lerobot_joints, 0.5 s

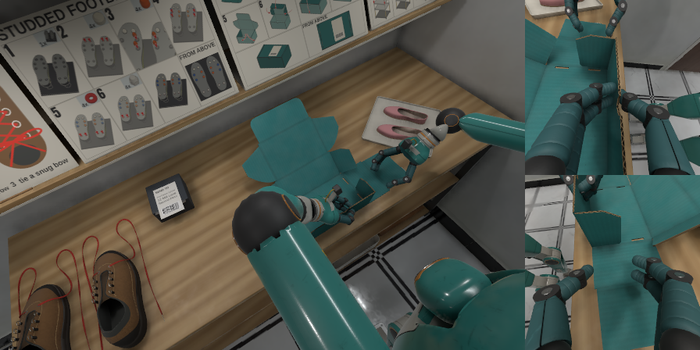R joints 42 62 -39 90 113 -62 19, 471 -203 855, 6 74 -67, 100 -8 0, 54, tips 0 -36 145, 12 35 147, -12 35 146. L joints 117 31 -144 95 59 35 130, 430 -30 869, -9 -77 -63, -99 3 12, 0, tips 0 11 146, 12 -2 143, -12 -5 146. Torso joints 476. Base. Camera 203 298 1636, 51 -19 -84, -48 -87 -10
{"right_j1.pos": 42.3, "right_j2.pos": 62.4, "right_j3.pos": -39.3, "right_j4.pos": 89.9, "right_j5.pos": 113.4, "right_j6.pos": -61.5, "right_j7.pos": 19.2, "right_grip.pos": 43, "right_thumb_x.pos": 0.0, "right_thumb_y.pos": -35.8, "right_thumb_z.pos": 145.5, "right_index_x.pos": 11.5, "right_index_y.pos": 35.5, "right_index_z.pos": 146.7, "right_middle_x.pos": -11.5, "right_middle_y.pos": 34.7, "right_middle_z.pos": 146.4, "left_j1.pos": 116.9, "left_j2.pos": 30.6, "left_j3.pos": -144.2, "left_j4.pos": 95.2, "left_j5.pos": 58.9, "left_j6.pos": 35.1, "left_j7.pos": 129.8, "left_grip.pos": 0, "left_thumb_x.pos": 0.0, "left_thumb_y.pos": 10.7, "left_thumb_z.pos": 145.9, "left_index_x.pos": 11.5, "left_index_y.pos": -2.1, "left_index_z.pos": 143.5, "left_middle_x.pos": -11.5, "left_middle_y.pos": -4.7, "left_middle_z.pos": 146.4, "t1.pos": 476.0, "forward.pos": 0.0, "left.pos": 0.0, "turn_left.pos": 0.0}

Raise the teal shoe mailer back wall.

{"right_j1.pos": 43.2, "right_j2.pos": 61.9, "right_j3.pos": -38.9, "right_j4.pos": 86.7, "right_j5.pos": 114.1, "right_j6.pos": -63.4, "right_j7.pos": 17.2, "right_grip.pos": 50, "right_thumb_x.pos": 0.0, "right_thumb_y.pos": -44.8, "right_thumb_z.pos": 146.5, "right_index_x.pos": 11.5, "right_index_y.pos": 43.4, "right_index_z.pos": 147.7, "right_middle_x.pos": -11.5, "right_middle_y.pos": 43.7, "right_middle_z.pos": 147.4, "left_j1.pos": 116.6, "left_j2.pos": 30.5, "left_j3.pos": -144.1, "left_j4.pos": 95.1, "left_j5.pos": 59.0, "left_j6.pos": 34.7, "left_j7.pos": 129.5, "left_grip.pos": 0, "left_thumb_x.pos": 0.0, "left_thumb_y.pos": -11.0, "left_thumb_z.pos": 134.8, "left_index_x.pos": 11.5, "left_index_y.pos": 16.8, "left_index_z.pos": 132.0, "left_middle_x.pos": -11.5, "left_middle_y.pos": 9.0, "left_middle_z.pos": 139.7, "t1.pos": 475.8, "forward.pos": 0.0, "left.pos": 0.2, "turn_left.pos": 0.0}
